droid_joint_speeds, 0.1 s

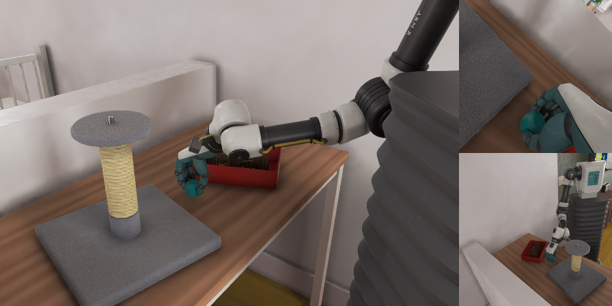R joints 3 14 78 -15 -55 51, 438 -398 47, -1 0 -100, 74 -68 0, 30, tips 15 26 124, 22 71 125, 4 71 125, -12 66 122, -28 68 109. Torso joints 437. Base. Camera 455 419 536, -12 -89 -44, -99 12 1

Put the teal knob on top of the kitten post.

[0.04, -0.04, 0.43, -0.07, -0.43, -0.11, 0.84, -0.001, 0.015, -0.009, 0.000, 0.000, 0.000, 0.000, 0.000, 0.000, 0.000, 0.000, 0.000, 0.000, 0.000, 0.000, 0.000, 0.000, 0.000, 0.00]
